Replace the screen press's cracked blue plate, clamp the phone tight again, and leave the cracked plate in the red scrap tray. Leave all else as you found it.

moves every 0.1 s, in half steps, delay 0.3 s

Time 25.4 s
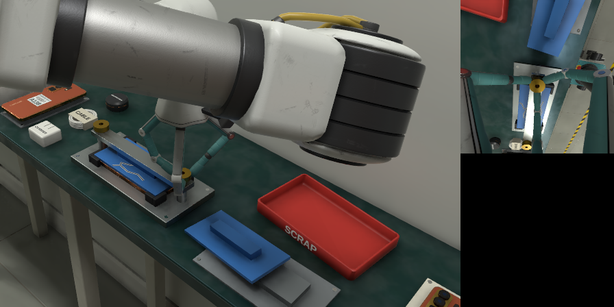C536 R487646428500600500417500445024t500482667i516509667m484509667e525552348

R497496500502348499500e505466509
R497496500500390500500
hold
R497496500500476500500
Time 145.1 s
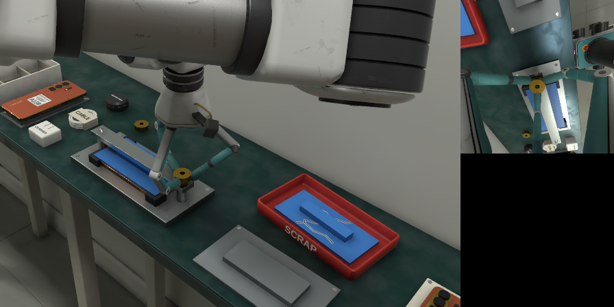C536 R487647428500600500400500506024t500482666i516509667m484510666e526542352

R498498501500654500500
R498498501500654500500e496528485
R498498501500654500500
R498496501500654500500
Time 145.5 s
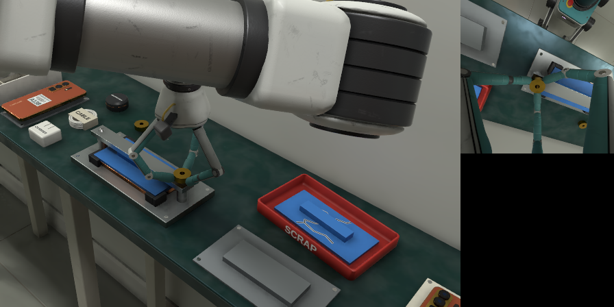C536 R487647428500600500440500580024t500482666i516509667m484510666e526547349

R497498500500654500500
R497498500500654500500e493530485
R497498500500654500500
R497498500500654500500
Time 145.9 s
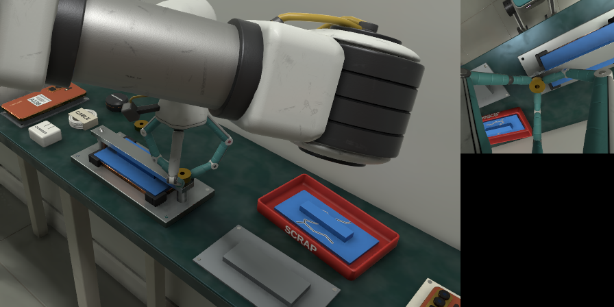C536 R487647428500600500532500595024t500482666i516509667m484510666e524554347

R497498500500654500500e490532487
R497498500500654500500
R497498500500654500500
R497498500500646500500t500505498i493498497m505496498e490532487
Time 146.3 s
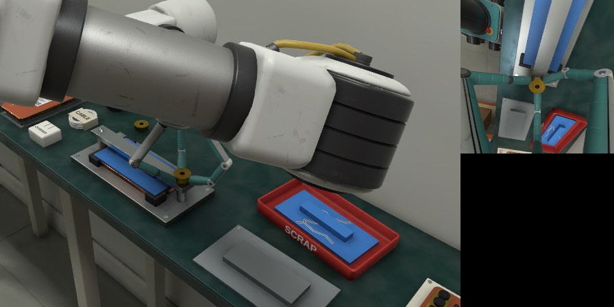C536 R487647428500600500593500537024t500482666i516509667m484510666e523560345

R497498500500606500500t500502499i498499499m502499499
R497496500500550500500t500499500i501500500m499500500
R497498500500474500500t500499500m499500500
R497498500500412500500t500498500i501501500m499501500
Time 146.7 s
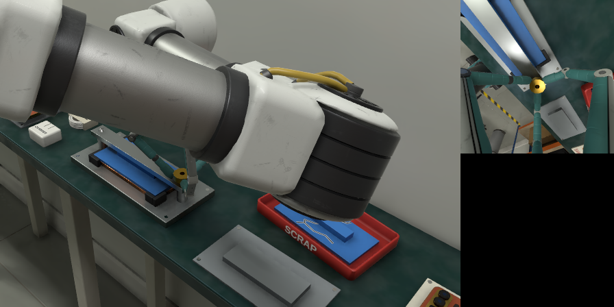C536 R487647428500600500594500465024t500482666i516509667m484510667e521564344

R497498500500370500500t500498500i502501500m498501500e512466503
R497498500500354500500t500497500i503501500m498502500
R497496500500348500500t500498500i502502500
R497498500500346500500m498501500e512462506
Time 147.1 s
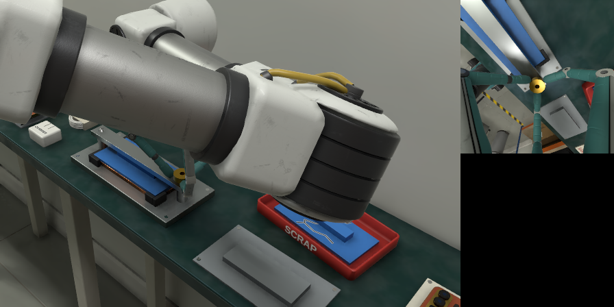C536 R487647428500600500598500479029t500479667i518510667m482511667e521564344

R498498501500346500500
R498498501500346500500t500499501
R497498500500346500500e509466508
R497498500500346500500
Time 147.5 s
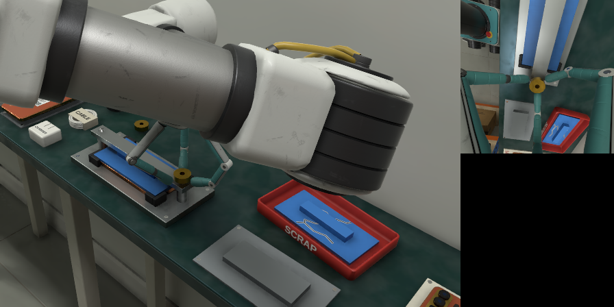C536 R487647428500600500580500560034t500477667i521512667m480512667e523559346

R497498500500346500500
R497496500500346500500e507464509
R497496500500346500500
R497498500500346500500
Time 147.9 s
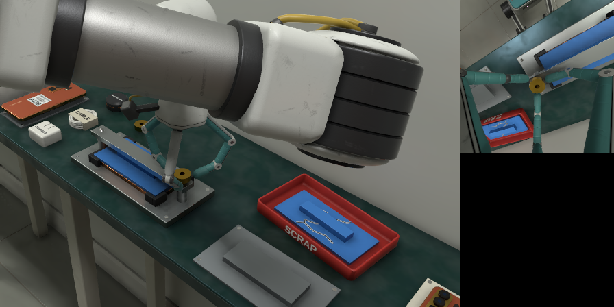C536 R487647428500600500507500600035t500476667i521512667m479513667e524553347

R497498500500346500500e504468512
R498498501500346500500
R497498500500346500500
R497498500500346500500e503468513
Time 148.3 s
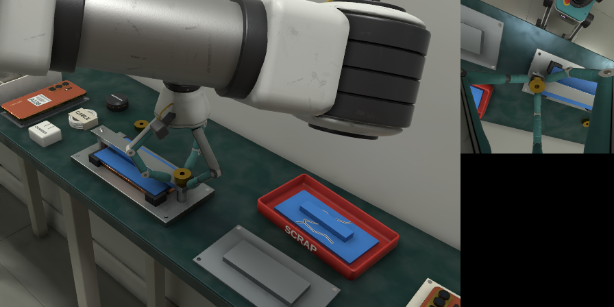C536 R487647428500600500428500570035t500476667i521512667m479513667e525548349

R497498500500344500500
R497496500502344499500
R497498500502346499500e501466512
R497498500500346500500
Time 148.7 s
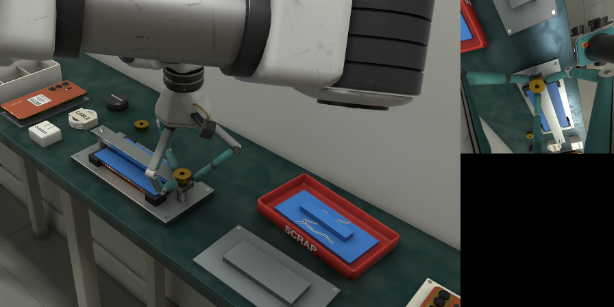C536 R487647428499600500400499490035t500476667i521512667m479513667e526543352

R498498501500346500500
R498498501500346500500
R497498500500346500500e500468510
R497496500502354499500
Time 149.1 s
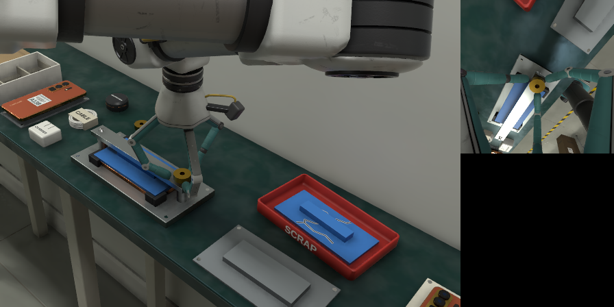C536 R487647428500600500443500418035t500476667i521512667m479513667e526537354

R497496500500394500500
R497498500500440500500
hold
hold
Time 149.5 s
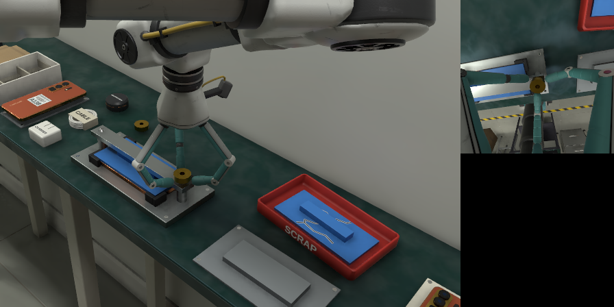C536 R487647428500600500524500403035t500476667i521512667m479513667e526532357

hold
hold
Rt500505500i496498500m504497500
R497498500500502500500m508495500
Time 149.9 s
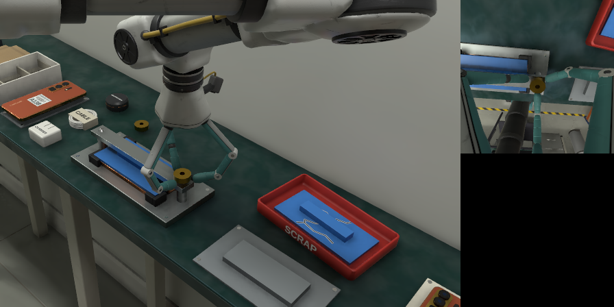C536 R487647428500600500540500408035t500476667i521512667m479513667e526531358

R497498500500504500500t500505500i496498500m504498500
R497498500500512500500t500505500i500500501m499500500
R497498500499550498500t500503498i497498498m503498498
R499498498499596498500t500504496i493496496m507495496e503514488
R499498498500632500500t500504496i492496496m508495496
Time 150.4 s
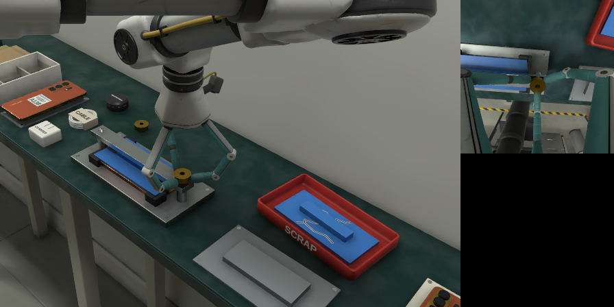C536 R487647428500600500539500408027t500481668i518510668m483510668e526531358

R499498498502646499500i493497497
R497496500500652500500t500505498m506496497
R497496500500654500500t500506498i493497497m507496497e501530482
R497496500500654500500t500507497i492497496m508496496
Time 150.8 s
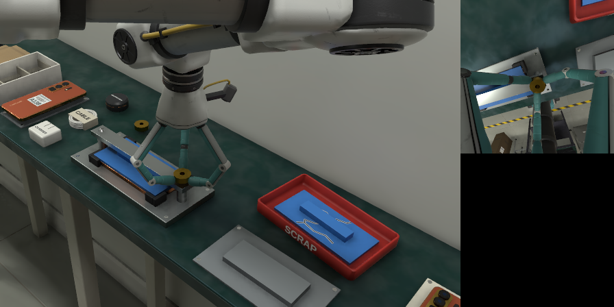C536 R487647428500600500488500401025t500481666i517509667m484509667e526533357

R497498500500654500500t500507496i491496495m509495495
R497498500499654498500
R497496500500654500500e499530483
R497496500500654500500m509495496
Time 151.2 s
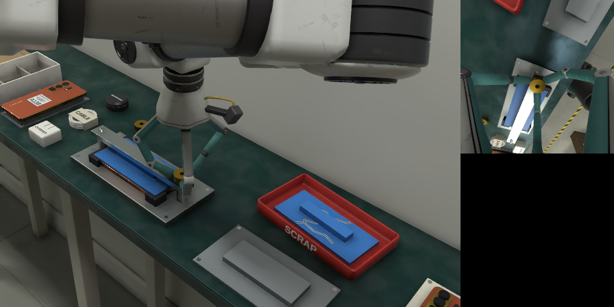C536 R487647428500600500417500444025t500482667i517509667m484509667e526538354

R497496500500654500500
R497496500500654500500e496532485
R496496501499654498500
R496496501499654498500
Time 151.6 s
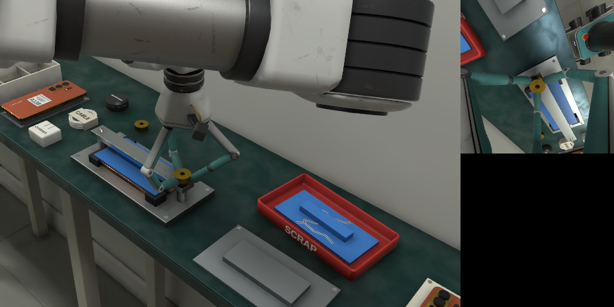C536 R487647428499600500404499527024t500482666i517509666m484509667e526544351

R497498500500656500500e496526485
R497498500500656500500
R497496500500654500500
R496496501500654500500
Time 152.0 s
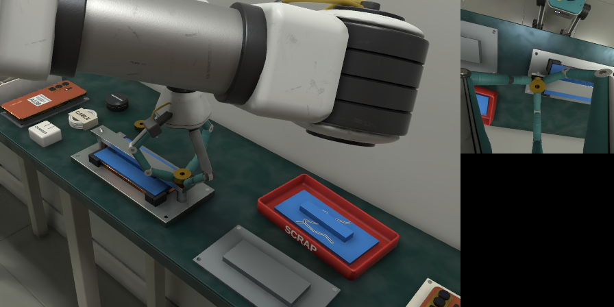C536 R487647428500600500458500591024t500482666i517509666m484509667e525549349

R497496502500654500500
R497496502499654498500e492532486
R498496501499654498500
R498496501500654500500e491528489
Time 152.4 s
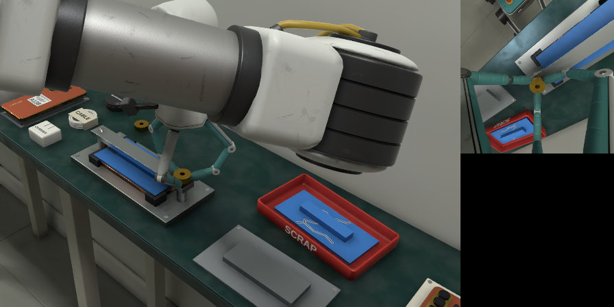C536 R487647428499600500542500591024t500482666i517509666m484509667e524554347

R498498501500654500500
R498498501500654500500
R497496500500646500500t500505498i493498497m507496497e489532489
R498496501500606500500t500502499i497499499m502499499
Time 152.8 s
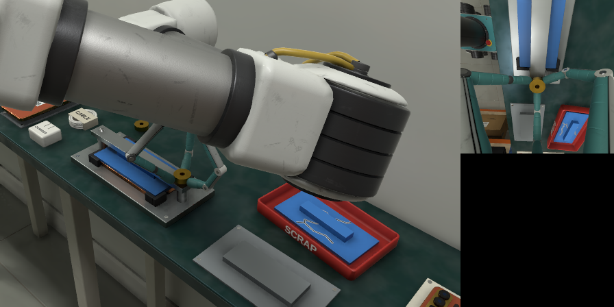C536 R487647428500600500596500526024t500482666i517509666m484509667e523560345

R498496501500550500500t500499500i501500500m500501500
R497498500500474500500t500499500m499501500
R497498500499412498500t500498500i502501500e510476503
R497498500499370498500t500498500i502501500m499501500
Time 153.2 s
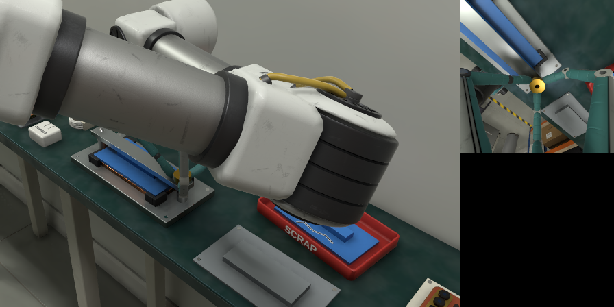C536 R487647428500600500589500455026t500481667i517509667m483510667e521565344

R497498500500354500500t500497500i503502500m498501500
R497498500500348500500e512464506
R497498500500346500500m498501500
R497498500500346500500
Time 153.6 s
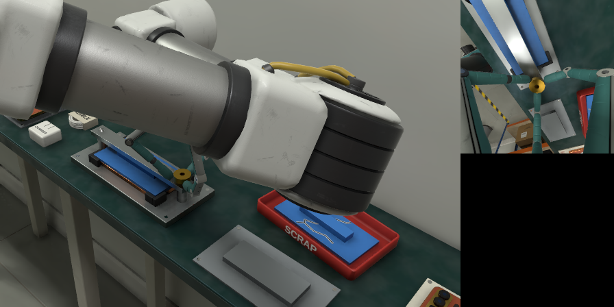C536 R487647428500600500600500499031t500478667i519510667m481511667e522563345

R497498500500346500500t500499500e511462507
R497498500500346500500i500501501
R497498500500346500500
R497498500500346500500
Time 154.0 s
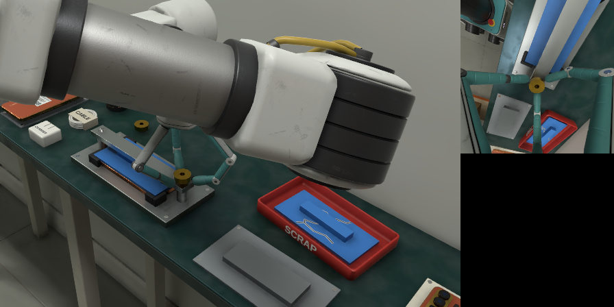C536 R487647429500600500557500582035t500476667i521512667m479512667e524556347

R497498500500346500500e507464512
R497498500500346500500
R497498500499346498500
R497496500500346500500
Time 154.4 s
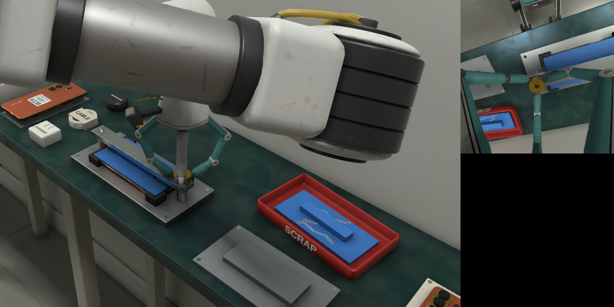C536 R487647428500600500485500599036t500476667i521512668m479512667e525552348

R497496500500346500500e504466512
R497498500500346500500
R499498498500346500500
R497498500500346500500e503466513
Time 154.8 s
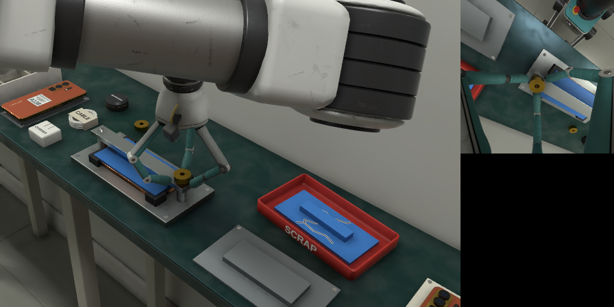C536 R487647428500600500415500553036t500476667i521512668m479512667e525547350

R497498500500344500500
R497498500502344499500
R497498500502346499500
R497496500500346500500e500466516
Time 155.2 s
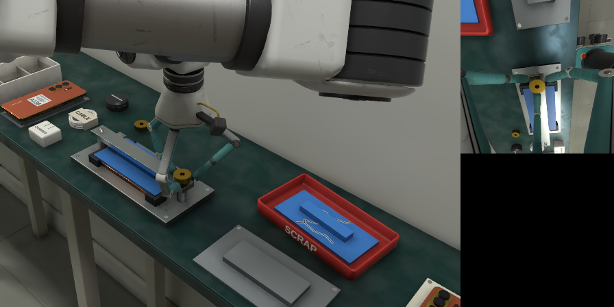C536 R487647428499600500405499469036t500476667i521512668m479512667e526541353

R497496500500346500500
R497498500500346500500
R497498500500354500500
R499498498500394500500e499476508
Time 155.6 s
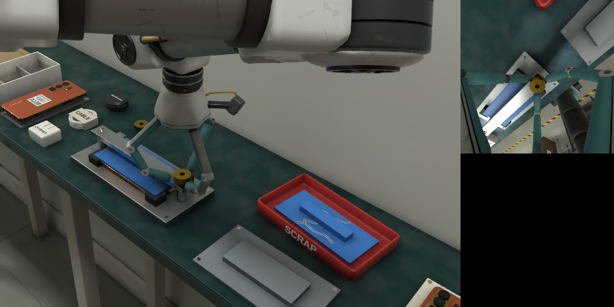C536 R487647428500600500462500407036t500476667i521512668m479512667e526536355

R498498501500440500500
R498498501
hold
hold
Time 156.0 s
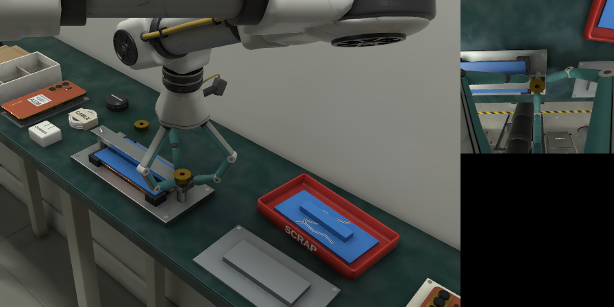C536 R487647428500600500537500407036t500476667i521512668m479512667e526531358

hold
Rt500505501i496497500m504497500
R497498500502502499500t500510501
R497498500502504499500t500505500i496497500m504498500
Rt500500499i495497500m500501500
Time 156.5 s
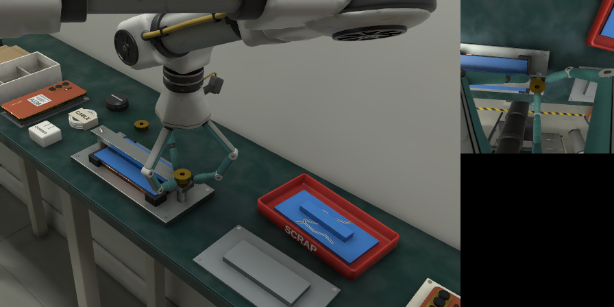C536 R487647428500600500540500408035t500476667i521512668m479512667e526530358

R496498498500504500500t500507496i492496496m508496496
R497498500500510500500t500515492i485492491m515491491
R497498500500548500500t500515492i485492490m516490491
R496498498500590500500t500515492i484491490m516490491
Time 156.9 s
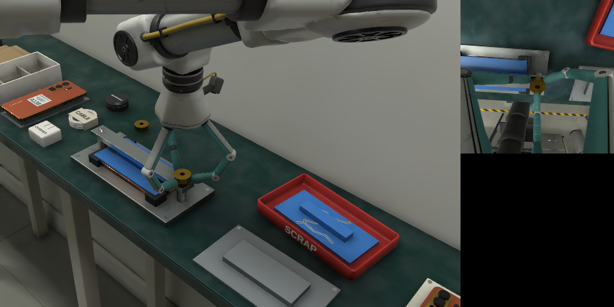C536 R487647429500600500539500408027t500481668i517509668m482510668e526530358

R496496498500622500500t500515491i483490489m516489490
R497496500500636500500m516489490e502526483
R497496500500642500500t500517490i480490488m518488489
R497496500500644500500i480490487m518487488
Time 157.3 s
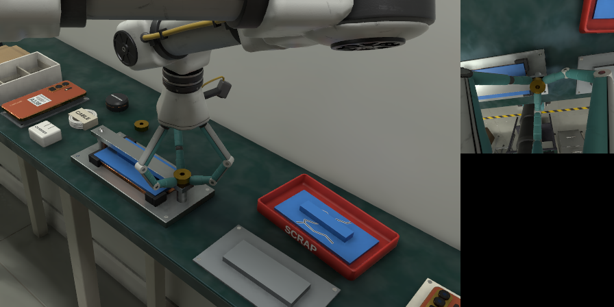C536 R487648429500600500500500400023t500483667i516509667m485510667e526533356

R496496498500644500500
R496496498500644500500e500526484
R497496500499644498500
R496496501499644498500
